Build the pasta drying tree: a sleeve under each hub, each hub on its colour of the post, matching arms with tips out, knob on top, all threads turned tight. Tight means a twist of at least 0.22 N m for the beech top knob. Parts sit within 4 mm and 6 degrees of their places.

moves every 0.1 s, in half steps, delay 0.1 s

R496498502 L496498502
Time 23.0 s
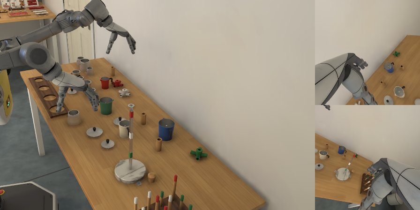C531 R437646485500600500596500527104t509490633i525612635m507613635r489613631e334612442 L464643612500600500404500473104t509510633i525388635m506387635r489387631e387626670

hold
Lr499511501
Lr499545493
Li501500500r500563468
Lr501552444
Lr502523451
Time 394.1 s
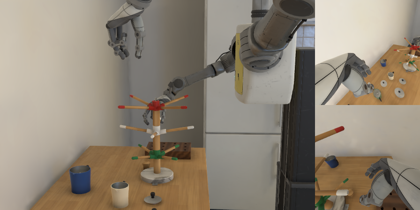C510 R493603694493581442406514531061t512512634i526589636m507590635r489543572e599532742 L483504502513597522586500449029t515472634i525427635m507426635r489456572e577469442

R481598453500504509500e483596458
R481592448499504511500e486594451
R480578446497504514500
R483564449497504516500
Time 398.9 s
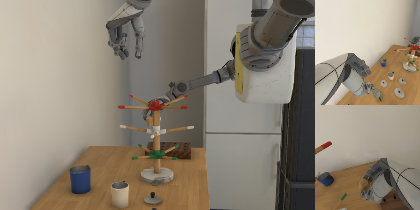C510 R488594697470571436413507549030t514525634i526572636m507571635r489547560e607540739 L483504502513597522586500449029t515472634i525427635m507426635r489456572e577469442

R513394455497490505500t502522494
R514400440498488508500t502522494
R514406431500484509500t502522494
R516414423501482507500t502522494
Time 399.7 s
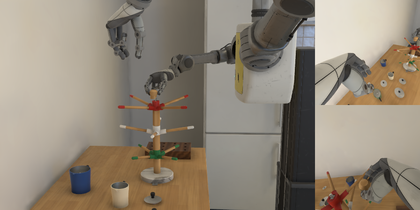C510 R494557670477569431404497529030t514525634i526572636m507571635r489547560e604520745 L483504502513597522586500449029t515472634i525427635m507426635r489456572e577469442

R514448413505466513500t502522494
R509466431505466512500t502522494
R506480452504470511500t502522494
R503492475503476508500t502522494
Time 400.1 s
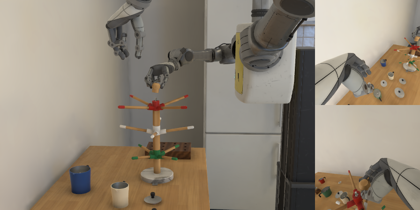C510 R497548654487570430401488507030t514525634i526572636m507571635r489547560e595521745 L483504501513597522586500449029t515472634i525427635m507426635r489456572e577469442

R503498490502484505500t501518496i499489498m499494498
Rt501515497i499491498m499495499
R503500499499498502500t501515496m500495498
Rt501515496i498490497
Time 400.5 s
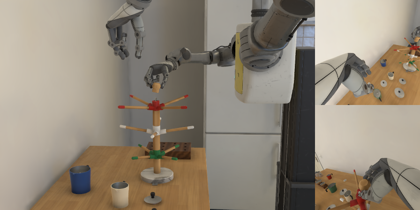C510 R497548652491571430401485497031t514525634i527572636m506571635r489547560e592524744 L483504502513597522586500449029t515472634i525427635m507426635r489456572e577469442

Rt501515496
Rt503515497r499498501
hold
Rr500498501
Rr500498501
Rr500498501
Rr500498501
hold
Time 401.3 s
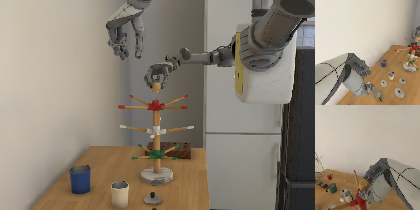C510 R497548651491570429401484497031t514524634i526572636m507570635r489542563e592524744 L483504502513597522586500449029t515472634i525427635m507426635r489456572e577469442

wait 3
R506506487496500500500
R508514475491500500500
R508518470491500500500
R507516472491500500500
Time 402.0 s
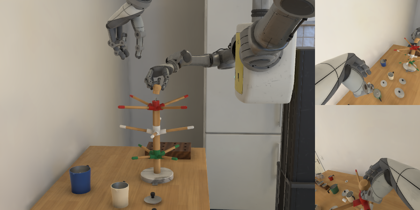C510 R498550648491567427401484498031t514524634i526572636m507570635r489542563e592527744 L483504502513597522586500449029t515472634i525427635m507426635r489456572e577469442

R504512482
R500508491
R499506497
R498504499
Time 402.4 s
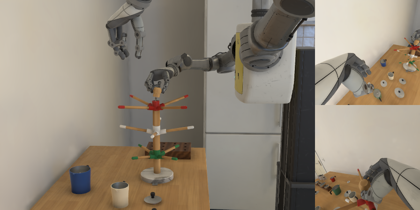C510 R498552645491565425401484498031t514524634i526572636m507570635r489542563e590532742 L483504502513597522586500449029t515472634i525427635m507426635r489456572e577469442

R496502498504500497500
R497502496506500492500
R496502496510500485500
R494502495512500479500
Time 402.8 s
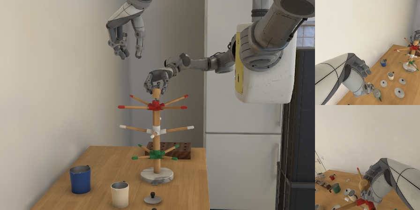C510 R497553644494568427401488498031t514524634i526572636m507570635r489542563e588532742 L483504502513597522586500449029t515472634i525427635m507426635r489456572e577469442

R496500496514500480500
R497500496512500484500
R501500498
R503498499504500497500
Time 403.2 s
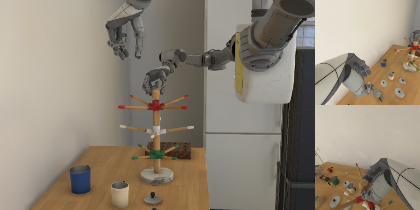C510 R496554643503574433400501497031t514524634i526572636m507570635r489542563e579529742 L483504501513597522586500449029t515472634i525427635m507426635r489456572e577469442

hold
hold
Rt502512498i499493498m500496499r500499500 Lt500503500i500497500m500498500
R502500501t501504500i500498500m500499500 Lt499506500i500493500m500494500
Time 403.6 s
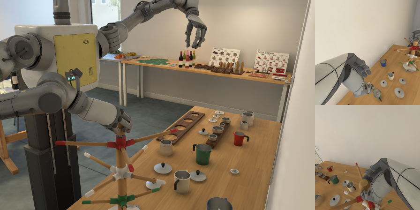C519 R472580430523574563593502464031t514524634i526572636m507570635r489542563e359554370 L538530556479597485439500580029t515472634i525427635m507426635r489456572e473495647

Rt500499500i500501500m500501500r500501500 Lt499509500i500491500m500491500
Rr500501500 Lt498510500i500490500m500490500
Ri500501500m500501500 Lt499509500i500492500m500492500
Rt500499500i500501500m500501500
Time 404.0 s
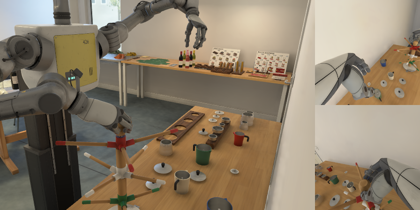C519 R472580430523574563593502464034t514522634i526573636m507572635r489542563e359554370 L538530556479597485439500580050t513482634i525416635m507416635r489456572e473495647

Rt500497500i500503500m500503500
Rt499494500i500508500m500509500r500500503
Rt499492500i499511500m500512500r500500505
Rt499492500i499511500m500512500r500500506
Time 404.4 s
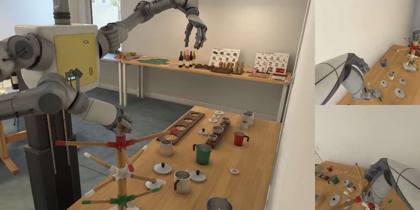C519 R472580430523574563593502464044t513518634i526579636m507578635r489542564e359554370 L538530556479597485439500580057t513486634i525413635m507413635r489456572e473495647

Rt499496500r500501505
Rt500499500
Rt500501500r500501502
hold
R496494498 L498498500500500502500
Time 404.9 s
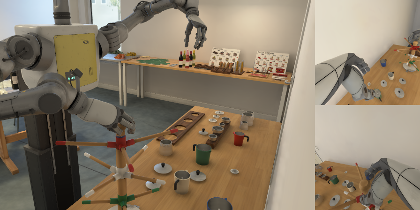C519 R472580430523574563593502464059t512513634i526588636m507588635r489543571e359554370 L538530556479597485439500580057t513486634i525413635m507413635r489456572e473495647

R493476487 L496496498497504512500
R488456475 L495496490496510524500
R481436457502504502500 L484494469496516536500
R474428440502508504500 L472496444495518544500
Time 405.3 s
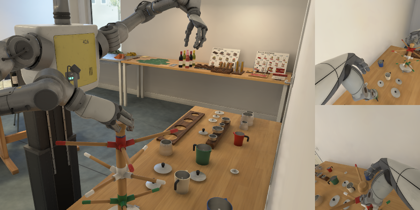C519 R471576427523575563593502464058t513514634i526588636m507588635r489543571e357550369 L537530555471594484442496581057t513486634i525413635m507413635r489456572e477495645

R463438423502512504500 L458498417495518544500
R454456409502514504500 L445500400495516542500
R447472402500514502500e424470529 L435502391498514534500
R443480400500512502500e434500530 L433504389498510528500
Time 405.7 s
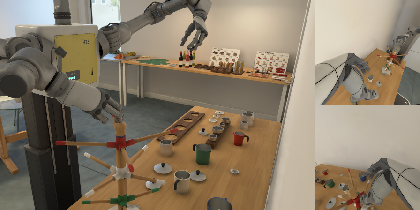C519 R465563412525575561590505457058t513514634i526588636m507588635r489543571e345536371 L529529540442581486456484588057t513486634i525413635m507413635r489456572e492496636

R441482402498512502500e444522528 L433506389498508524500
R440484406498510500500e450534527 L435510389499506520500e563512434
R444480416496508498500 L437508391499504516500e559500430
R447484428496508498500 L437510391501504514500e559502424
